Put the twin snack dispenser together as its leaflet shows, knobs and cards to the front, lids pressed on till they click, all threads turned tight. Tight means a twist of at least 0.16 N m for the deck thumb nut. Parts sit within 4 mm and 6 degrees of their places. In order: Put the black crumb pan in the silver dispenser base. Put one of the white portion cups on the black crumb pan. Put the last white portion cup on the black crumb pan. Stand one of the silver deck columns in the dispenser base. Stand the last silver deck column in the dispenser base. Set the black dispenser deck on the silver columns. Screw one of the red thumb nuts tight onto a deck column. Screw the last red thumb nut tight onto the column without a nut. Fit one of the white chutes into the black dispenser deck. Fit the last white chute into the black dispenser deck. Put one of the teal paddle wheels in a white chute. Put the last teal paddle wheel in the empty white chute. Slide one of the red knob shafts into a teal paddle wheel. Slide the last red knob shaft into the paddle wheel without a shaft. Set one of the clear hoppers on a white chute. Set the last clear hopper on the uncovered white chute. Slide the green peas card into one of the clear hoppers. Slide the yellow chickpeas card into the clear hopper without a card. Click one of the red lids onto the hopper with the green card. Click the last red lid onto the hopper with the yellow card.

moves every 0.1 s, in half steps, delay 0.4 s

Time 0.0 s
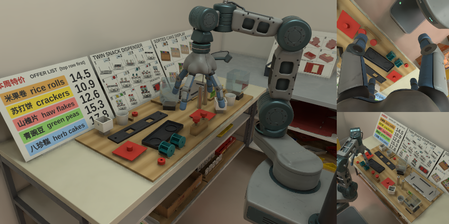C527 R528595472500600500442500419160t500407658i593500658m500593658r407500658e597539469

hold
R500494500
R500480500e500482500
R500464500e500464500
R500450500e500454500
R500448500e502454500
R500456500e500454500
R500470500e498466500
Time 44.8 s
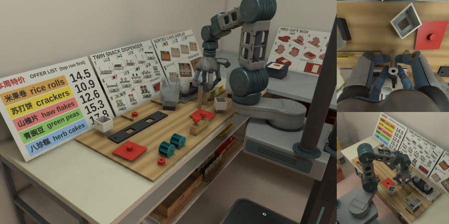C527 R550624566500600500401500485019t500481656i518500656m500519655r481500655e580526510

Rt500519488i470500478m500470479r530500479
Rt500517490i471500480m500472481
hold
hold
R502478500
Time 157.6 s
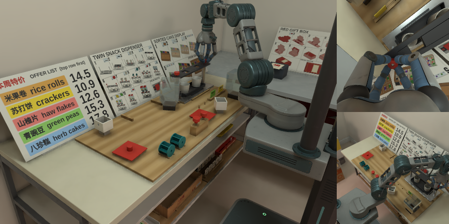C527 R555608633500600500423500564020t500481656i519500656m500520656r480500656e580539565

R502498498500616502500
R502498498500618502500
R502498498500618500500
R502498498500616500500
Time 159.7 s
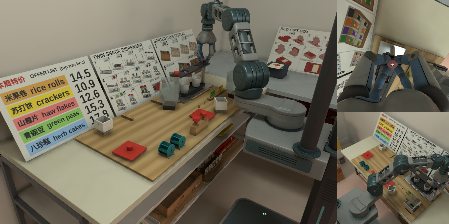C527 R555608633500600500546500411020t500480656i519500656m500519656r480500656e575544564

R500500500500384500500r497500500
R500500500500382500500t500499500
R500500500500382500500t500498500i502500500m500502500r498500500
R500500500500382500500t500498501i503500501m500502501r498500500
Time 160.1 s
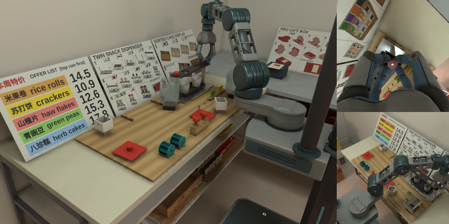C527 R555608633500600500580500440027t500477656i522500657m500523657r476500657e576543564

R500500500500384500500t500498501m500502501e500498500
R500500500500384500500i503500501m500502501
R498500498500382500500t500499500
R502500500500382500500
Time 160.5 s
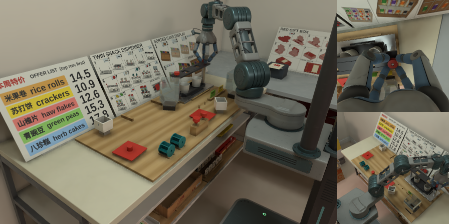C527 R555608633500600500597500523032t500475656i525500656m500525656r474500657e577542565

R502500500500384500500t500499500
R500500500500384500500
R500500500500384500500
R500500500498384500500
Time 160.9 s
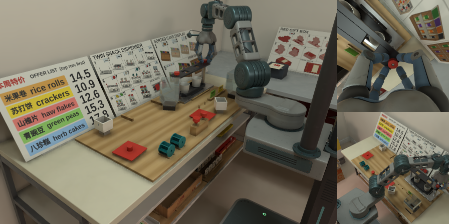C527 R555608633500600500546500589035t500473657i527500657m500527657r473500657e577541565

R500498500500384500500
R500500500500382500500
R500500500500382500500
R500500500500384500500
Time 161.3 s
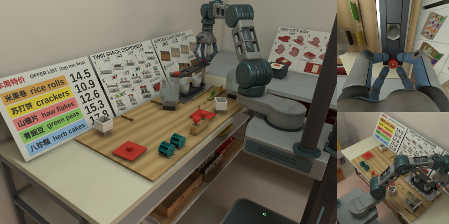C527 R555608633500600500463500593036t500472657i528500657m500527657r473500657e579540566

R500500500500384500500
R500498500500384500500e504500501
R500500500500384500500
R498500500500382500500
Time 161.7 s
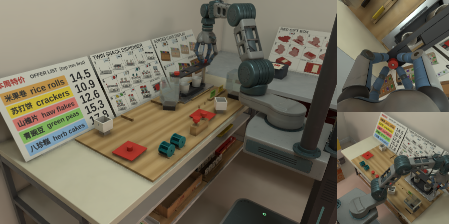C527 R555608633500600500405500531036t500472657i528500657m500527657r473500657e582539567

R500500500500382500500
R502500500500384500500
R500500498500384500500
R500500498500384500500
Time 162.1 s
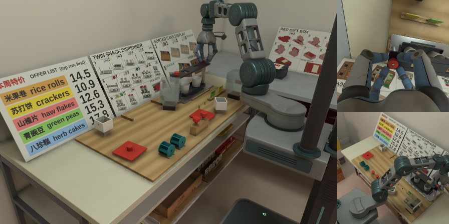C527 R555608633500600500414500448036t500472657i528500657m500527657r473500657e583538567

R500500500500390500500
R500500500500430500500
hold
R500498500
